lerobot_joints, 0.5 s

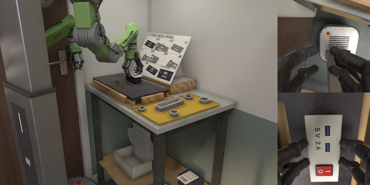R joints -20 1 43 68 122 145 156, 497 -44 105, 0 -1 -100, 97 -24 0, 48, tips 18 -32 146, 18 33 147, -18 32 146, -18 -32 146. L joints -7 -67 64 119 67 -156 164, 242 178 154, 0 0 -100, 0 -100 0, 16, tips 18 16 146, 18 -16 147, -18 -16 147, -18 16 147. Torso joints 795. Base. Camera -514 -1011 448, 70 64 -32, 67 -74 -1
{"right_j1.pos": -20.3, "right_j2.pos": 1.2, "right_j3.pos": 42.9, "right_j4.pos": 67.6, "right_j5.pos": 121.6, "right_j6.pos": 145.4, "right_j7.pos": 156.0, "right_grip.pos": 38, "right_thumb_x.pos": 18.4, "right_thumb_y.pos": -31.6, "right_thumb_z.pos": 146.4, "right_index_x.pos": 18.4, "right_index_y.pos": 32.7, "right_index_z.pos": 146.5, "right_middle_x.pos": -18.4, "right_middle_y.pos": 32.4, "right_middle_z.pos": 146.4, "right_ring_x.pos": -18.4, "right_ring_y.pos": -32.1, "right_ring_z.pos": 146.2, "left_j1.pos": -7.0, "left_j2.pos": -67.3, "left_j3.pos": 63.9, "left_j4.pos": 119.1, "left_j5.pos": 66.7, "left_j6.pos": -155.8, "left_j7.pos": 163.7, "left_grip.pos": 13, "left_thumb_x.pos": 18.4, "left_thumb_y.pos": 16.2, "left_thumb_z.pos": 146.2, "left_index_x.pos": 18.4, "left_index_y.pos": -16.2, "left_index_z.pos": 146.6, "left_middle_x.pos": -18.4, "left_middle_y.pos": -16.2, "left_middle_z.pos": 146.6, "left_ring_x.pos": -18.4, "left_ring_y.pos": 16.2, "left_ring_z.pos": 146.7, "t1.pos": 795.1, "forward.pos": 0.0, "left.pos": 0.0, "turn_left.pos": 0.0}

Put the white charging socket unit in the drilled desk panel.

{"right_j1.pos": -20.3, "right_j2.pos": 1.6, "right_j3.pos": 41.1, "right_j4.pos": 68.0, "right_j5.pos": 122.9, "right_j6.pos": 143.6, "right_j7.pos": 157.4, "right_grip.pos": 27, "right_thumb_x.pos": 18.4, "right_thumb_y.pos": -16.5, "right_thumb_z.pos": 142.7, "right_index_x.pos": 18.4, "right_index_y.pos": 10.6, "right_index_z.pos": 140.9, "right_middle_x.pos": -18.4, "right_middle_y.pos": 10.3, "right_middle_z.pos": 140.6, "right_ring_x.pos": -18.4, "right_ring_y.pos": -10.9, "right_ring_z.pos": 140.6, "left_j1.pos": -7.0, "left_j2.pos": -67.2, "left_j3.pos": 63.9, "left_j4.pos": 119.1, "left_j5.pos": 66.7, "left_j6.pos": -155.8, "left_j7.pos": 163.7, "left_grip.pos": 13, "left_thumb_x.pos": 18.4, "left_thumb_y.pos": 16.2, "left_thumb_z.pos": 146.2, "left_index_x.pos": 18.4, "left_index_y.pos": -16.5, "left_index_z.pos": 146.7, "left_middle_x.pos": -18.4, "left_middle_y.pos": -16.5, "left_middle_z.pos": 146.8, "left_ring_x.pos": -18.4, "left_ring_y.pos": 16.6, "left_ring_z.pos": 146.8, "t1.pos": 795.1, "forward.pos": 0.1, "left.pos": 0.0, "turn_left.pos": 0.0}
